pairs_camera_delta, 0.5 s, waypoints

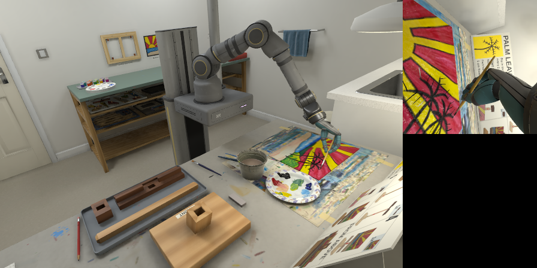R 486 62 870, -14 99 4, 88 14 -46, 0, tips 13 35 105, 17 45 105, 3 46 106. Base. Camera 551, -10 -89 -45

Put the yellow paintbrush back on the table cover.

position x=+11 y=-6 z=-19 thumb thumb_x=-1 thumb_y=+5 thumb_z=-2 index index_x=+0 index_y=-2 index_z=-1 middle middle_x=+1 middle_y=-4 middle_z=-3 | base forward=+0 left=+0 turn_left=+0.0
